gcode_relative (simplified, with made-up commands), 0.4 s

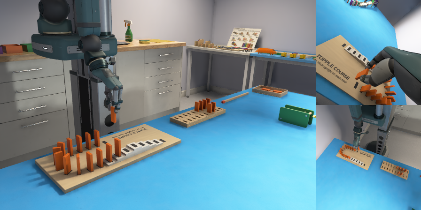R 63 410 129, 3 2 -100, 0 100 2, 8, tips 15 30 124, 15 63 125, 6 44 69. Base. Camera 555 1150 433, -65 -69 -31, -73 68 2

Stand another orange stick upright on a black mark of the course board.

G91 G1 X0.0 Y0.0 Z0.0 A0.0 B0.0 C0.0 S0.0
M100 (base) 43.3 0.0 -0.1
